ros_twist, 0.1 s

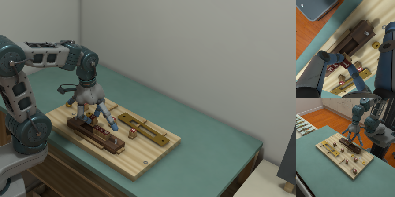R 486 19 121, 16 3 -99, 97 17 16, 20, tips 0 -19 158, 119 0 143, 0 20 158, -116 0 145. Camera -205 -935 956, 61 59 -53, 74 -67 10

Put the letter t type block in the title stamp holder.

twist: {linear: {x: -0.001, y: 0.004, z: -0.084}, angular: {x: -0.02, y: 0.00, z: 0.14}}
gripper: {position: 0.005}
thumb: {thumb_x: 0.000, thumb_y: 0.000, thumb_z: 0.000}
index: {index_x: 0.000, index_y: 0.000, index_z: 0.000}
middle: {middle_x: 0.000, middle_y: 0.000, middle_z: 0.000}
ring: {ring_x: 0.000, ring_y: 0.000, ring_z: 0.000}
